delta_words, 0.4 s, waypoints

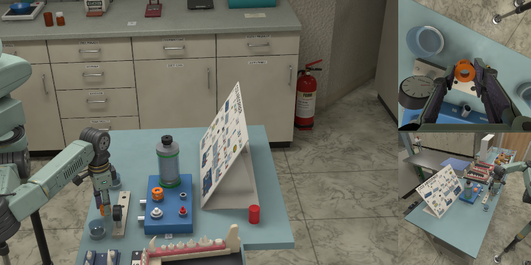R -331 1038 1331, 0 100 0, -42 0 91, 33. Base. Camera 1090, -2 50 86, 100 3 0

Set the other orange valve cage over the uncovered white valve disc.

R right 79 up 41 away 12 cw 5 close 2 B500500500
